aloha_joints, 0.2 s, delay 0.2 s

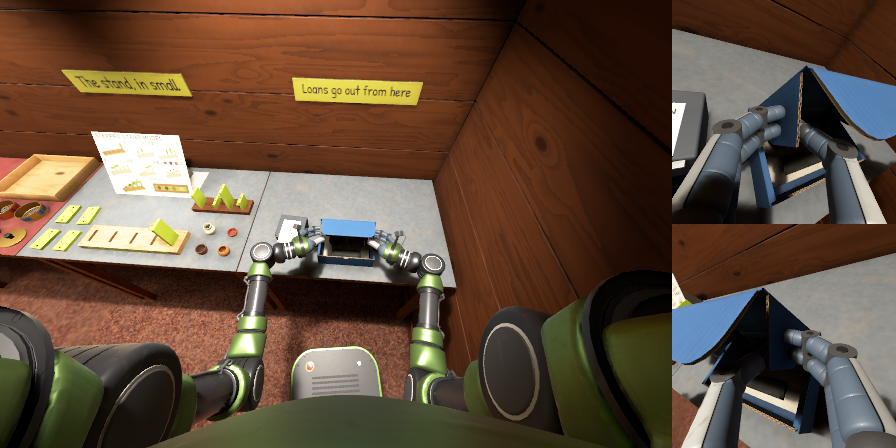R joints 19 -11 100 85 -80 29, 542 -175 948, 85 37 -39, 25 -92 -31, 1, tips 0 -9 145, 12 8 145, -12 10 146. L joints -1 -3 92 85 -75 30, 568 31 950, 72 -57 -39, -48 -82 31, 1, tips 0 9 145, 12 -7 146, -12 -10 145. Torso joints 691. Base. Head -3 56. Camera 102 -4 1686, 56 -3 -83, -6 -100 0
[-0.011, -0.051, 1.607, 1.476, -1.313, 0.525, 0.00, 0.000, 0.009, 0.145, 0.012, -0.007, 0.146, -0.012, -0.010, 0.145, 0.334, -0.192, 1.741, 1.477, -1.394, 0.505, 0.01, 0.000, -0.009, 0.145, 0.012, 0.008, 0.145, -0.012, 0.010, 0.146, 0.691, 0.000, 0.000, 0.000, -0.055, 0.974]

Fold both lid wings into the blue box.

[0.008, -0.072, 1.396, 1.603, -1.349, -0.032, 0.00, 0.000, -0.005, 0.138, 0.012, 0.005, 0.141, -0.012, -0.001, 0.142, 0.367, -0.209, 1.520, 1.582, -1.445, -0.046, 0.00, 0.000, 0.006, 0.138, 0.012, -0.001, 0.143, -0.012, -0.005, 0.141, 0.691, 0.000, 0.000, 0.000, -0.056, 0.974]
